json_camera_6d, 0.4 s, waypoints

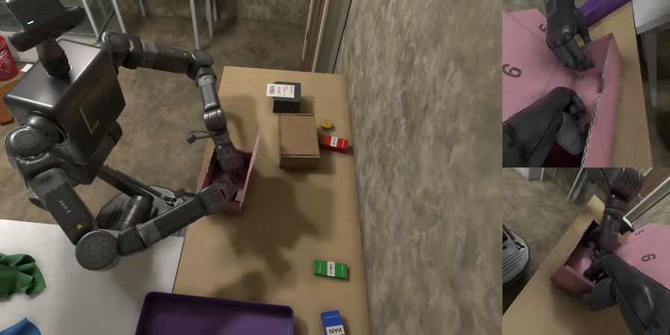R -105 117 1163, 0 58 81, 18 -80 57, 19, tips 15 30 124, 21 65 125, 4 64 125, -13 63 122, -28 61 109. L -88 31 1277, -1 59 81, -48 -71 51, 15, tips 17 -26 106, 17 -69 108, 6 -44 74, -10 -40 66, -21 -39 60. Base. Camera 1053, 1 -59 -81
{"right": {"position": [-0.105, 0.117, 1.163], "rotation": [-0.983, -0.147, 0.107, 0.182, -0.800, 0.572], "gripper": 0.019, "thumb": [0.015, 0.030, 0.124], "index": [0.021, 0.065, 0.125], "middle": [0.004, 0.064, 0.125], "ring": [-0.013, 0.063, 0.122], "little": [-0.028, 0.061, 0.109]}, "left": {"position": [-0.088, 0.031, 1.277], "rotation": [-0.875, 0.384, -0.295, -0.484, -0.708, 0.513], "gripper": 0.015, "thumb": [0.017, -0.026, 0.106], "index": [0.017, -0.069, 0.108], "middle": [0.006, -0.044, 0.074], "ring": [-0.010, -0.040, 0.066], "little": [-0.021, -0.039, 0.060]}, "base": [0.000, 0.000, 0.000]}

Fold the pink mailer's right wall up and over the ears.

{"right": {"position": [-0.106, 0.122, 1.163], "rotation": [-0.982, -0.156, 0.104, 0.187, -0.793, 0.579], "gripper": 0.002, "thumb": [0.019, 0.063, 0.111], "index": [0.020, 0.047, 0.119], "middle": [0.004, 0.053, 0.121], "ring": [-0.012, 0.059, 0.120], "little": [-0.028, 0.060, 0.109]}, "left": {"position": [-0.089, 0.035, 1.286], "rotation": [-0.874, 0.386, -0.295, -0.485, -0.722, 0.493], "gripper": 0.020, "thumb": [0.017, -0.026, 0.106], "index": [0.015, -0.078, 0.114], "middle": [0.006, -0.044, 0.074], "ring": [-0.010, -0.041, 0.066], "little": [-0.021, -0.039, 0.060]}, "base": [0.000, 0.000, 0.000]}
